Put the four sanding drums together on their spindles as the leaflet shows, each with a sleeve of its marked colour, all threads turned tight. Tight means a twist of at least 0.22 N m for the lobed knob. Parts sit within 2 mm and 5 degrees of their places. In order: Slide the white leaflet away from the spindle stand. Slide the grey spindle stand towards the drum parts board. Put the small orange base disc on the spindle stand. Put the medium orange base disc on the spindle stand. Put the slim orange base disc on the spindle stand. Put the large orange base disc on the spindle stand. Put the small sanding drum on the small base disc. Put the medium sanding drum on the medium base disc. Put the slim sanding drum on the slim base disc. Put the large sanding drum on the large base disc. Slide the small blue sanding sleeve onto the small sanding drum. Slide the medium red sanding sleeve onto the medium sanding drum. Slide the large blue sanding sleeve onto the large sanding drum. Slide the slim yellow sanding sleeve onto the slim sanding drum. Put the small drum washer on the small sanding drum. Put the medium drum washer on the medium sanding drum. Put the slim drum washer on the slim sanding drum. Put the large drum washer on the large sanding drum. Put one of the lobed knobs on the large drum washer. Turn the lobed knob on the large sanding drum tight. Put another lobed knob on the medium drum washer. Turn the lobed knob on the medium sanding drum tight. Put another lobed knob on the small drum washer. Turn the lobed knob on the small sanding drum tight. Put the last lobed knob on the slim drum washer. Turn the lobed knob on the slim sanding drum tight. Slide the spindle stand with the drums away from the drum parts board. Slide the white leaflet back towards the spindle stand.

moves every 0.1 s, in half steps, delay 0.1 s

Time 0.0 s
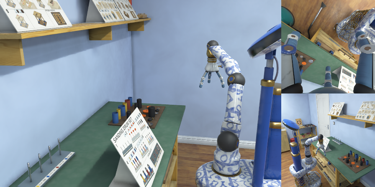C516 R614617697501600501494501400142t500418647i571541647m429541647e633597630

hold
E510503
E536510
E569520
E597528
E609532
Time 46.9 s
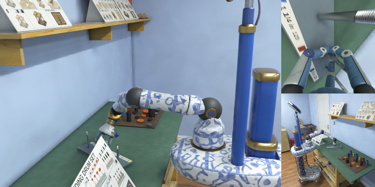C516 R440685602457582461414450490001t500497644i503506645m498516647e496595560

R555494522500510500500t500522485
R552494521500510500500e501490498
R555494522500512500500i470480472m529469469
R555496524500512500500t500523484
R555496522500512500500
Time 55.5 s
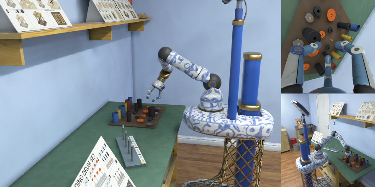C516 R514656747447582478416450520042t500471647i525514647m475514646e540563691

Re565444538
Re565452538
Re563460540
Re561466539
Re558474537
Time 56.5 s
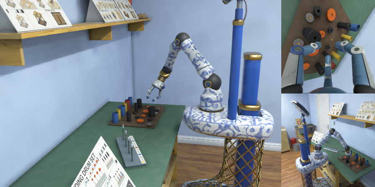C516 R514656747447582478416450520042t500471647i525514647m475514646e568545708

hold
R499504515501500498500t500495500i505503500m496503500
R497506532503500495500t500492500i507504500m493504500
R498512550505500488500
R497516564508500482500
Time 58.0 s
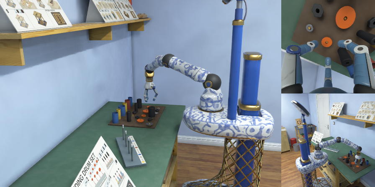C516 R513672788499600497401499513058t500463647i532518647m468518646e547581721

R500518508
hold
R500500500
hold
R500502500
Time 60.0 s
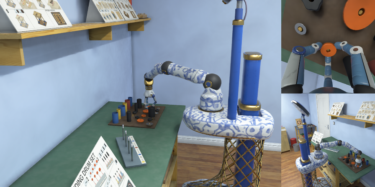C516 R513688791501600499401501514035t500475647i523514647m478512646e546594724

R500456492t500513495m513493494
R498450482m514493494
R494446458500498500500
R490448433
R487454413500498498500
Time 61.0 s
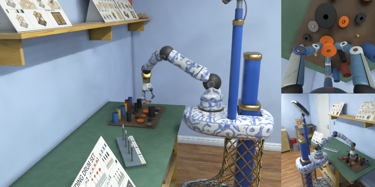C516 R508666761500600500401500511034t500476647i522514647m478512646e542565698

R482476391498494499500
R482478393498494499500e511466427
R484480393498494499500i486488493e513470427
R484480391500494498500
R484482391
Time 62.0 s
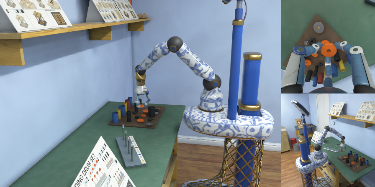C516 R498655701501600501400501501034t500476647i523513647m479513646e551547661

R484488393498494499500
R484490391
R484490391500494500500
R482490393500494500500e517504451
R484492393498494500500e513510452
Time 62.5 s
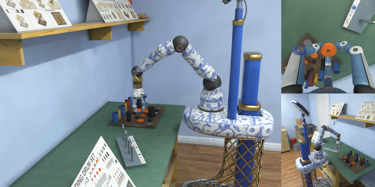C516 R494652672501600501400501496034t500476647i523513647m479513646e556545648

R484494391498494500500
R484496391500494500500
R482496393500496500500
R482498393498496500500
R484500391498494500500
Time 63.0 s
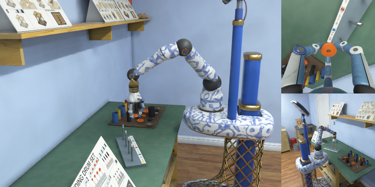C516 R489651646501600501400501492034t500476647i523513647m479513646e559548636

R484502391
R484504393500496500500e497536455
R484508393e495542454
R485514397498498500500e491544461
R486520409498498500500e488544468
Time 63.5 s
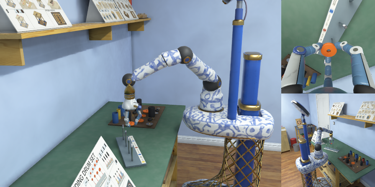C516 R485652617502600502401502488034t500476647i523513647m479513646e559557624

R488524425
R492528449
R495526472
R498516490
hold
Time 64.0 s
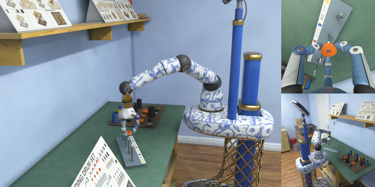C516 R482659600502600501401502487034t500476647i523513647m479513646e555567618

hold
hold
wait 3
R500498502i485490493m514493493
hold
hold
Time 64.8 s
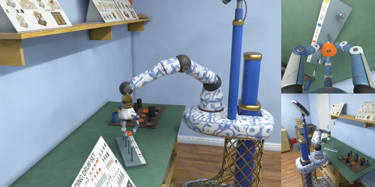C516 R482660600501600501401501487034t500476647i523514647m479513646e555567618

hold
R500510500
R499520502
R499522502
R500516502
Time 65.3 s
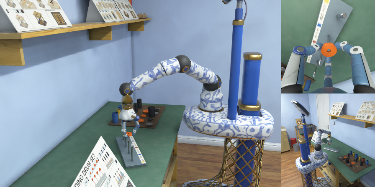C516 R482662600501600501401501487034t500476647i523514647m479513646e555568618

R500512500
R500512500
R500516500
R500522500
R500534500
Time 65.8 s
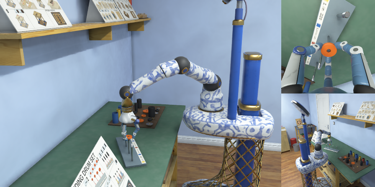C516 R482666600501600501401501487034t500476647i523514647m479513646e554570617

R500544500
R500554500
R500560500498500500500
R500558500t501512496i484490493m512493495
R500550500e494530491
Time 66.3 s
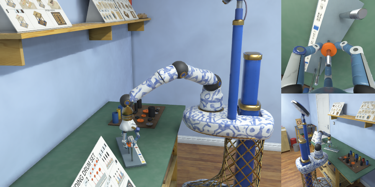C516 R482678600502600501401502487034t500476647i523513647m479513646e551576616

R500538500
R500526500t501509496i488493495m510495496
R500514502t500503499i496497499m504498499
Rt500499500i501500500m500501500
Rt500499500m499501500
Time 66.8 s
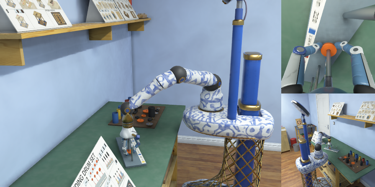C516 R482687600501600500401501487034t500476647i523514647m479512646e549582615

Rt500498500i502501500m499501500
Rt500497500i502501500m498501500
Rt500493500i505503500m495503500
Rt500488500i509505500m491505500
Rt500488500i510505500m490506500
Ri508504500m491505500
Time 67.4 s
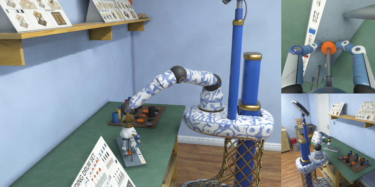C516 R482688600501600500401501487047t500468647i528516646m474516646e549582615

R500498500t500496499i506503500m493504500
R500486500t500502499i498499500m501499500
R500468500t500512498i486492497m514491497
R500452500t500522494i473485490m526484490
R500446500t500522492i473484487m527484487
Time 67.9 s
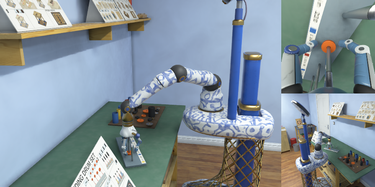C516 R482684600501600500401501487055t500464646i530517646m470517646e550580615

R500442500t500508497i488493495m512494495
R500440500t500488504i512507506m488507506
R503436503t500477507i524514509m475515510
R503434512t500480505i523513507m476514508
R503436530502502500500t500490501
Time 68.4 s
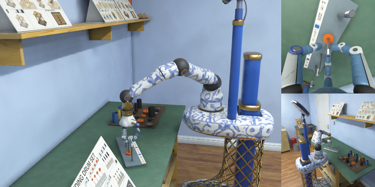C516 R482669600501600500401501487037t500470645i521512644m479512643e553571617

R505438552502506500500e517456519
R509448578500510498500i502501500m498501500e516452525
R511462594500516498500
R511476604502520500500t500499501
R512486608502522500500
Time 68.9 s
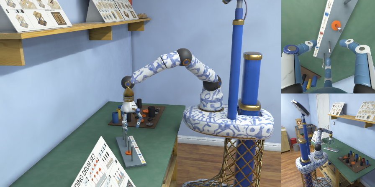C516 R484654616501600500400501495065t500460646i535520647m465520647e557559624

R512494610502524500500
R510500609500524500500
R510506609500524500500e491490531
R512510608501524498500
R511512606502524500500
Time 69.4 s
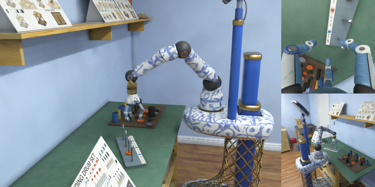C516 R487653645501600499401501516066t500459647i535520647m465520647e557551634

R511514606502524500500
R512518608502524500500
R511522606502524500500
R511524606500524500500e470512536
R511526604500524500500
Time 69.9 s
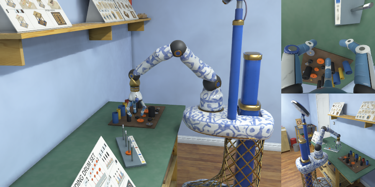C516 R490658674501600500407501538066t500459647i535520647m465520647e552551644

R511528604502524500500
R511530604502522501500
R511534602500518502500
R510536599500516500500
R511538588502512500500e468534547
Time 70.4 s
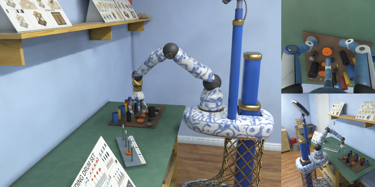C516 R493665699501600500416501555066t500459647i535520647m465520647e543556657

R509536570e475532539
R506532548500502502500e481526531
R503528528e487518522
R501516512e494510510
Re499502502
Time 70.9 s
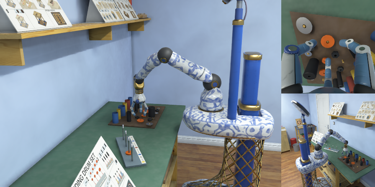C516 R495675718501600499420501561066t500459647i535520647m465520647e537564667

hold
hold
hold
hold
R502514500
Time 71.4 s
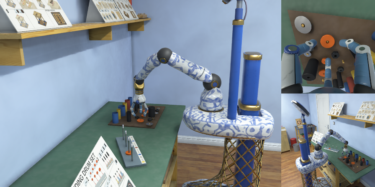C516 R495676718501600500420501561066t500459647i535520647m465520647e537564668

R502530500500502500500
R502544500
R504548499
R502542500502500500500
R500530502t500504500i497498500m503498500
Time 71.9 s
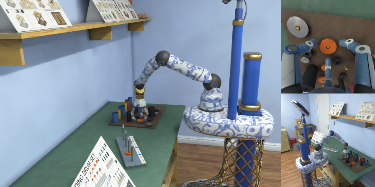C516 R496685718501600500421501561066t500459647i535520647m465520647e534568669

R500516500t500509500i492496500m508496500
Rt500513500i489494500m511494500
Rt500512500i489494500m511494500
Rt500504499i495497499m505497499
Rt500507497i491494496m509494496
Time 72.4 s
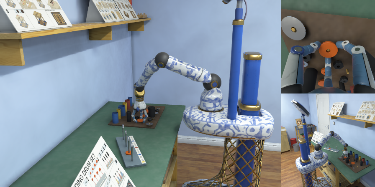C516 R496688718501600500421501561044t500471648i527516648m474516647e533571670

Rt500511495i486491493m514492493
R500498500t500512495i486492494
R500486500t500512496m513493495
R500470498m512492495
R499452486
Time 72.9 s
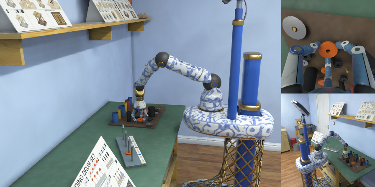C516 R496686718501600501421501561042t500471646i525515646m475515646e533570670

R494440468
R489438445
R486442425e527468442
R483450414e528474438
R482456408i488491495e529478440
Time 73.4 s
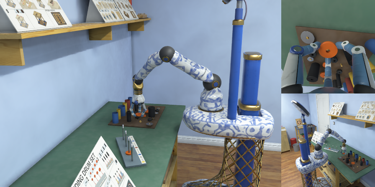C516 R493671705501600501421500561042t500471646i525515646m475514646e539561660

R481462406e527482442
R483466403e526486446
R482470399e527492448
R480474400e525496451
R480476400e522500454
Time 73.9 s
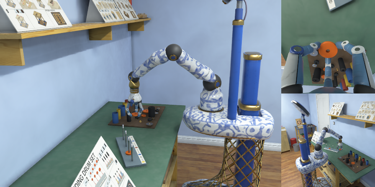C516 R488662679501600501421500561042t500471646i525515646m475514646e547556645

R482478399e520502456
R482482399e517506459
R480484400e513510462
R480488400e511514462
R481490398e509518463
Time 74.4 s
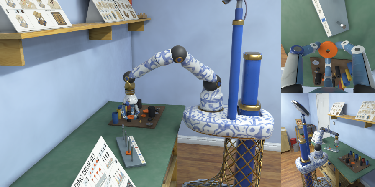C516 R482657652501600501421500561042t500471646i525515646m475514646e552557633

R481494398e506524466
R482498401e503528468
R483504414e499530471
R486510427
R490516449
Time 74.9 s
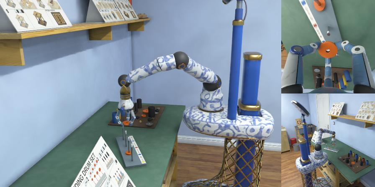C516 R477656627501600502421500561042t500471646i525515646m475514646e553564623

R495520470
R497512488
hold
hold
Ri488490495m511492496
